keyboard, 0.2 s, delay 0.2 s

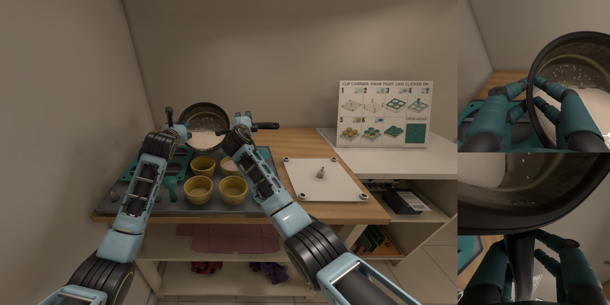R 65 290 633, 20 15 97, -18 -97 19, 0, tips 19 -6 131, 19 7 131, -19 7 130, -19 -6 131. L -179 304 600, 0 25 97, 100 0 0, 0, tips 18 6 130, 19 -6 130, -19 -6 130, -19 6 130. Base. Head 0 34. Camera 871, 0 57 82, 100 0 0

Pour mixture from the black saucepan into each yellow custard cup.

L> f1 s1
